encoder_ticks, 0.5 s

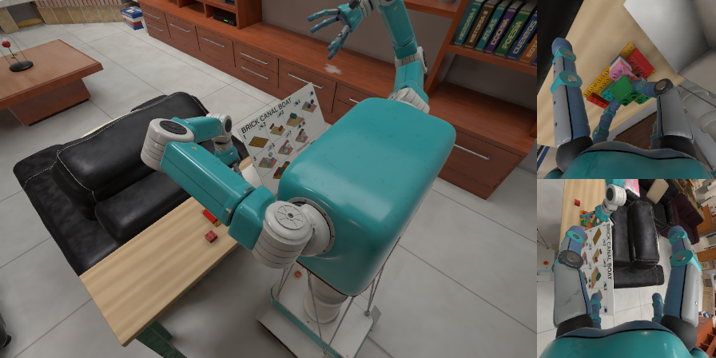R joints 37 80 24 118 -61 85 -89, 356 -307 504, 48 69 -54, 82 -58 0, 126, tips 0 -73 123, 72 0 123, 0 72 123, -72 0 123. L joints 101 27 -106 83 -67 63 -28, 452 56 115, -10 0 -100, -7 -100 1, 25, tips 0 19 122, 85 0 118, 0 -20 122, -80 0 120. Torso joints 451. Base. Camera -119 489 858, 45 -50 -74, -76 -65 -2
2465,2954,2318,3395,1357,3011,1036,126,0,-73,123,72,0,123,0,72,123,-72,0,123,3194,2357,844,2998,1289,2766,1734,25,0,19,122,85,0,118,0,-20,122,-80,0,120,451,0,0,2048

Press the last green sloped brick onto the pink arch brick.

2465,2955,2318,3395,1356,3010,1036,126,0,-73,123,72,0,123,0,72,123,-72,0,123,3177,2346,841,2970,1284,2764,1717,10,0,-6,108,85,0,118,0,13,99,-84,0,117,451,0,0,2048
